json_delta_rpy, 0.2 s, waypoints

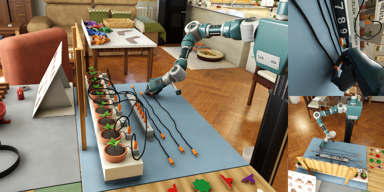R 488 -391 805, 0 -61 -79, 100 -1 1, 0, tips 18 36 106, 19 58 107, 7 43 71, -10 40 63, -21 39 56. Base. Camera 998 841 1414, -32 -85 -42, -94 33 5

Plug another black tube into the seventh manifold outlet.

{"arm": {"position": {"x": 5.5, "y": 6.0, "z": 27.1}, "rotation": {"roll": 6.3, "pitch": -2.9, "yaw": -3.0}, "grip": 0.01, "thumb": {"thumb_x": 1.5, "thumb_y": 14.0, "thumb_z": -8.0}, "index": {"index_x": 2.7, "index_y": -15.0, "index_z": -8.5}, "middle": {"middle_x": 0.0, "middle_y": 0.0, "middle_z": -2.3}, "ring": {"ring_x": 0.0, "ring_y": 0.2, "ring_z": -2.2}, "little": {"little_x": 0.5, "little_y": 0.1, "little_z": -2.1}}}
